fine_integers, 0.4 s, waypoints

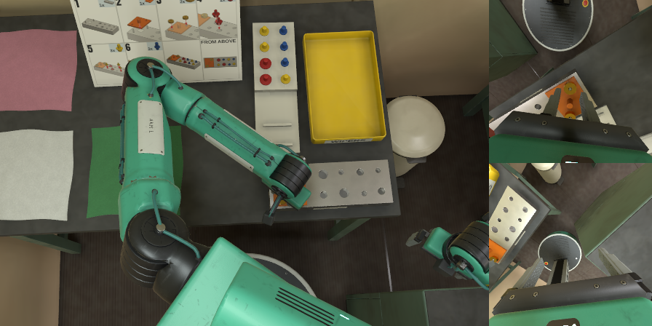R 398 -215 1094, 0 0 -100, 0 -100 0, 110. L 354 137 952, 0 0 -100, 8 100 0, 38. Base. Camera 88 72 2221, 21 15 -97, 57 -82 0
39816,-21529,109422,-31416,3,33,11000,35367,13674,95189,1200,31383,16,3807,0,0,0

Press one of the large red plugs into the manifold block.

39816,-21522,109426,-31414,3,14,11000,36020,14262,95351,-218,31421,25,2807,15,13,1
